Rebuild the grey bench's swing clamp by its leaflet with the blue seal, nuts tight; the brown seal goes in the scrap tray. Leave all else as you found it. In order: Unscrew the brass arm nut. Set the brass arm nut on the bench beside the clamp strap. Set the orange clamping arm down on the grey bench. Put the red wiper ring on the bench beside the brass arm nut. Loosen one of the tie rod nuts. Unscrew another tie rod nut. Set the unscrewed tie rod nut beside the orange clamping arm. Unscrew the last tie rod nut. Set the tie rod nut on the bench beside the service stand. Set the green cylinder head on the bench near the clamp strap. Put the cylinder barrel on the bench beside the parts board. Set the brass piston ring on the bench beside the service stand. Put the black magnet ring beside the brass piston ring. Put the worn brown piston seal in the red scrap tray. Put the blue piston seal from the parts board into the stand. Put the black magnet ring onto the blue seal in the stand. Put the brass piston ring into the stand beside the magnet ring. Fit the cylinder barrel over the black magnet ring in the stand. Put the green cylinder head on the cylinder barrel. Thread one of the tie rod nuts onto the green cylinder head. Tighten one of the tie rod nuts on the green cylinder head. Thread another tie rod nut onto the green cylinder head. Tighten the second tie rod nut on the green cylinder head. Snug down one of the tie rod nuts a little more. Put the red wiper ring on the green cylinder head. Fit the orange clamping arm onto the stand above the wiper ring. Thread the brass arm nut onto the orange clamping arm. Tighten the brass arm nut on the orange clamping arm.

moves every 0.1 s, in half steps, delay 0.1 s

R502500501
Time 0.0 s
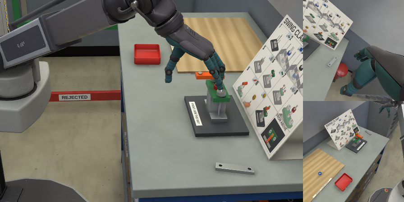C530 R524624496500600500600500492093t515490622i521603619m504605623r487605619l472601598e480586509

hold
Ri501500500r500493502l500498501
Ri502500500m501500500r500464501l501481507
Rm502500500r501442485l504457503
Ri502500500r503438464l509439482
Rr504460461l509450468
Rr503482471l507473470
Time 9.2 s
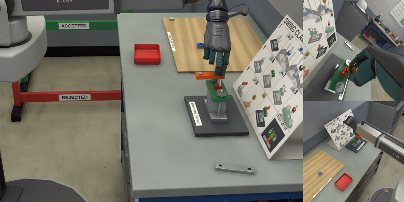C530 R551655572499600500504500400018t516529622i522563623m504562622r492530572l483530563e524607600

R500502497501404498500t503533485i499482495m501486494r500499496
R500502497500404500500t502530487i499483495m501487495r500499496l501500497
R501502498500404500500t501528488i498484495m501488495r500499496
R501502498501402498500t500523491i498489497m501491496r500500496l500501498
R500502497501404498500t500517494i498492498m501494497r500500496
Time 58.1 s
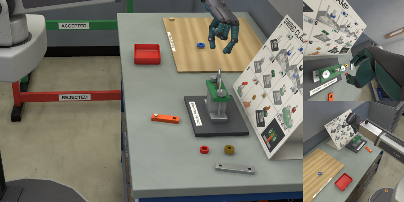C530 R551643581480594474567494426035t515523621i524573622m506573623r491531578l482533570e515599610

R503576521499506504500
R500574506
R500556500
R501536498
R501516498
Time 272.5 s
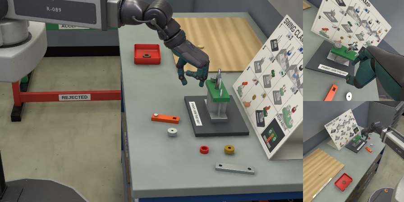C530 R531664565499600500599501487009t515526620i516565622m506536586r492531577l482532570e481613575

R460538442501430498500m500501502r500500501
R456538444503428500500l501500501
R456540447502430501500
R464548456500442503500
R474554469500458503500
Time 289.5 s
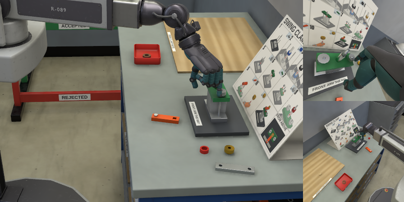C530 R541667565500600500579500439039t515508622i513587622m506536586r492531578l482532570e492616583

R501502527i503493501
R511502528
R519502524i503500501
R524502518i502504500
R526500509i500506500
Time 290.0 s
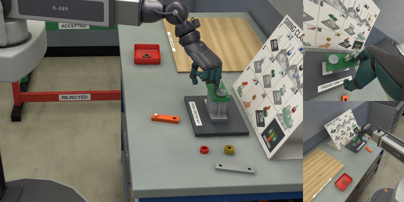C530 R544667571500600500579500439035t515508622i516579623m506536586r492531578l482532570e495617588

R527500499i499508499
R526500491i499508499
R518500482i499506499
R508500475i499505499
R494500476i499500500
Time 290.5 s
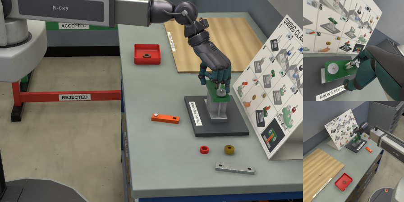C530 R549667568500600500580500439040t515508622i516589622m506536586r492531578l482532570e500616585

R486502480
R498502480
R514500478i499495501
R515500486
hold
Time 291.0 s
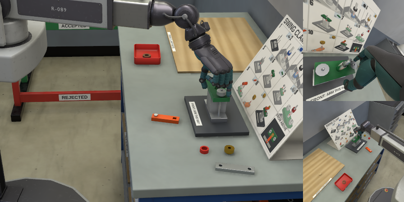C530 R549667563500600500580500439039t515508622i515587622m506536586r492531578l482532570e500616581

Ri500499500
Ri500501500
R500500500i500501500
R491500508
R480502514
R478502505
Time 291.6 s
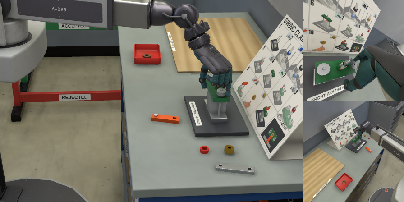C530 R548667564500600500580500439039t515508622i515588622m506536586r492531578l482532570e500616582

R480500493
R480500493i500492501
R477500499i500491502
R481500507i500489502
R487500515i501488502
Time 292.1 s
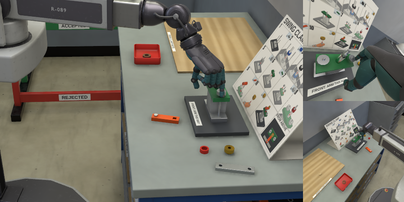C530 R542667564500600500579500439042t515508622i514592621m506536586r492531578l482532570e493617582

R495502522i502488502
R502502525i503491501
R512502526i503494501
R520502525i503498501
R524502515i501504500
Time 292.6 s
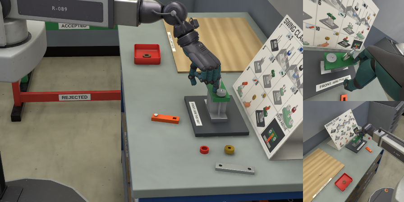C530 R542667570500600500579500439035t515508622i516580623m506536586r492531578l482532570e494617587

R525500508i500506500
R527500499i499508499
R528500492i499509499
R518500482i499507499
R508500475
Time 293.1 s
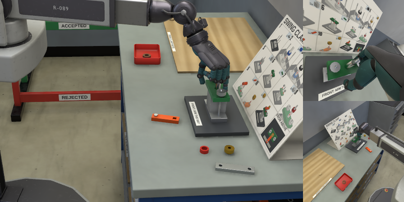C530 R549667569500600500580500439039t515508622i515588622m506536586r492531578l482532570e500616586

R494500476i499500500
R487500478i500498500
R500500479
R514502478i499495501
R515502486i499496501
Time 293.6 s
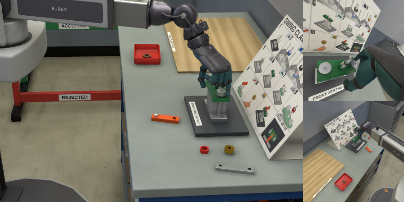C530 R549667563500600500580500440039t515507622i515588622m506536586r492531578l482532570e500617581

Ri500499500
hold
Ri500501500
R499500502
R488500508
R478500513
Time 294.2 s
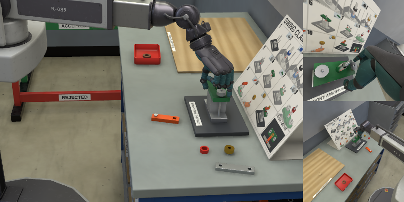C530 R549667564500600500580500439039t515508622i515587623m506536586r492531578l482532570e500617582

R480500504
R481500494
R478500492i499492501
R476500498i500490502
R481500507i500489502
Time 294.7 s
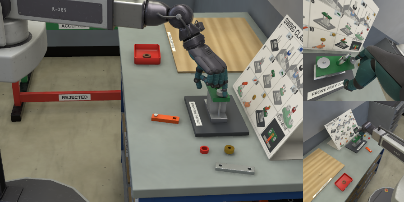C530 R544667563500600500579500439042t515508622i514593621m506536586r492531578l482532570e494617582

R487500515i501489502
R495500522i502490502
R500500524i502493501
R510500525i503495501
R520502523i503500501
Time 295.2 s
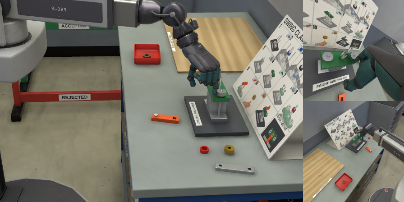C530 R540667567500600500579500439036t515508622i513581623m506536586r492531578l482532570e492617585

R525502516i502504500
R525500508i500506500
R527500499i499508499
R528500492i498508499
R518500482i498506499
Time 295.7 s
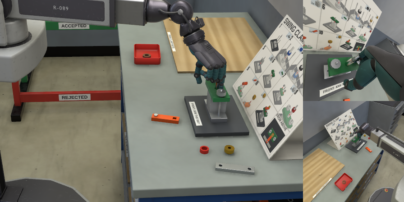C530 R546667571500600500580500439037t515508622i516583623m506536586r492531578l482532570e498616588

R507500474i499504499
R494500476i500501500
R484500479i500499500
R480502483
R479502485i499494501
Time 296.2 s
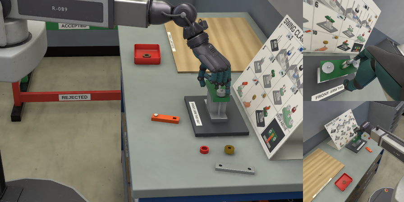C530 R547667566500600500580500440042t515508622i516592622m506536586r492531578l482532570e498616583

R479500490i499491501
R479500497i499489502
R481500507i500489502
R486500517i500489502
R493502523
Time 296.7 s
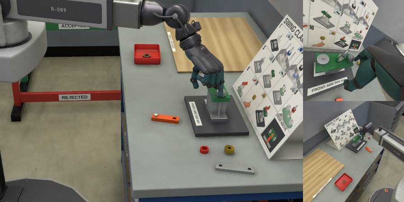C530 R542667564500600500579500439041t515508622i514590622m506536586r492531578l482532570e493616582

R498502524i502492501
R496502520i503496501
R491502513
R492500506i501505500
R497500500i500506500
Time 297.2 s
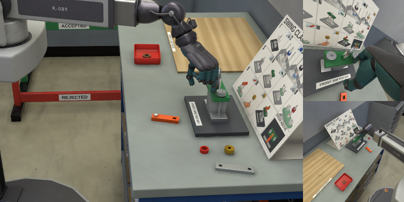C530 R539667569500600500579500439036t515508622i516581623m506536586r492531578l482532570e490617586

Ri499506499
hold
R501498498t500503500i499498500
R500488500t500506500i500493501
R500474500t500509500i500490501
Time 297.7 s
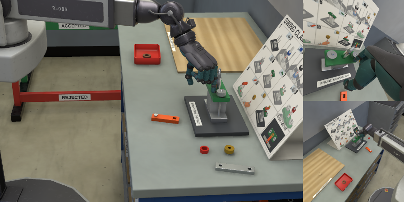C530 R539667569500600500580500439038t515508622i515586623m506536586r492531578l482532570e490616586

R501458498t500510500i500495500
R504440498500496500500i500496500
R510426495500484500500i500496500
R513424490501468498500t500497499i501500500
R520448486503450497500t501517495i502478496m500499497r500499497l501499498
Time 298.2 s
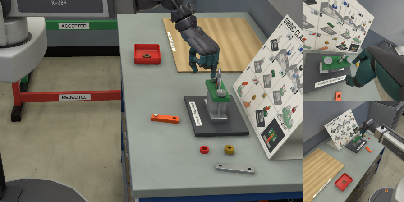C530 R540653569500600500583500444022t515520622i515577623m506536586r492531578l482532570e490605585

R526478482503436497500t500497500i500498500m500500501r499500500l501500501
R530500481504432498500t500499501m500500501
R530516481505430497500t500494502
R531524479505428497500
R530530481507430498500
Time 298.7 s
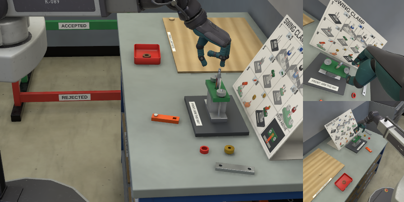C530 R546647565501600503600499499019t515520622i515573623m506536587r491531578l482532571e494600567

R526542482506438500500
R521550484506450500500
R515546492504470501500
R505534497503488500500
R501518498
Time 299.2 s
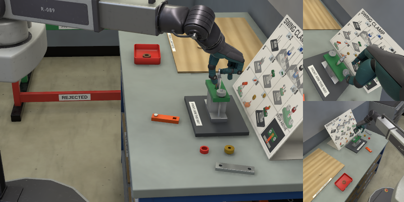C530 R552659561499600507587497549019t515521622i515573623m506536587r491531578l482532571e508611550

hold
hold
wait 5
Rt500497501i500505500m500502503
Rt499489502i502514500m499512518
Rt500478501i504523497m498531531
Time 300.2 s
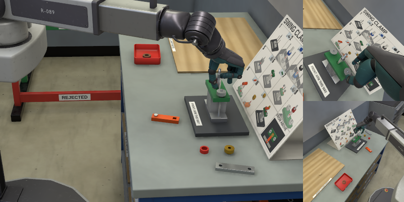C530 R552660561500600508587496549022t515520623i515576623m506537589r491531578l482532571e507612550

Rt500474499i506524496m499552532
Rt500479498i504518496m503556519
Rt500488498i505509497m501538505
Rm501521499
Ri502501500
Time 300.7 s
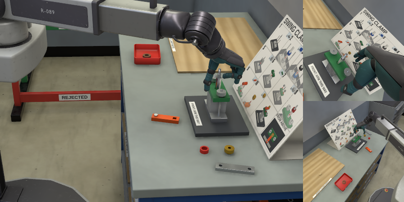C530 R552660561500600508587496549093t515491622i523603619m507600623r491531578l482532571e508612550

R500502500t500501500i500499500m500497500
R500508503t500505500i500496502m500491500
R500514503t500509500i500493502m500488500
R500514503t500511500i500491503m500489500
R500512503t500511500i500492502m500489500
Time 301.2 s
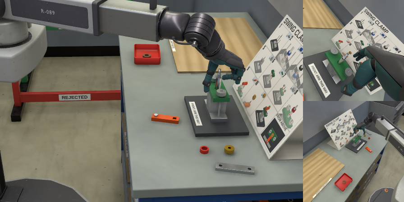C530 R552662562500600508587496549085t515497622i524599621m506594623r491531578l482532571e507614550

R500510503t500511500i500493502m500489500
R500510500t500511500i500492501m500488500
R501510498t500509500i500491501m500488500
R501512498t500507500i500489500m500495500
R500516500t500505500i500489500m500496500
